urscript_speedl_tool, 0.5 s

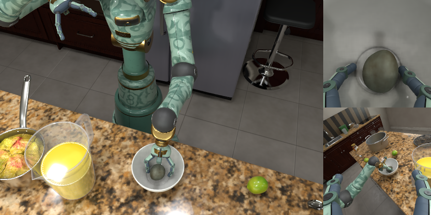R -209 428 611, 63 34 -70, -78 32 -54, 83, tips 0 -50 96, 0 49 97. L -8 771 381, -8 89 -45, -98 -1 18, 52, tips 0 32 96, 0 -31 97. Camera 801, 0 78 63, 100 0 0

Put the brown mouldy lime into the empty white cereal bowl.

speedl(in_tool([0.000, 0.000, 0.000, 0.00, 0.00, 0.00]), a=5) # right
rq_move(0) # right
set_thumb([0.000, 0.000, 0.000]) # right
set_index([0.000, 0.000, 0.000]) # right
speedl(in_tool([0.035, 0.003, -0.108, 0.00, 0.00, 0.00]), a=5) # left
rq_move(0) # left
set_thumb([0.000, 0.037, 0.000]) # left
set_index([0.000, -0.034, 0.000]) # left
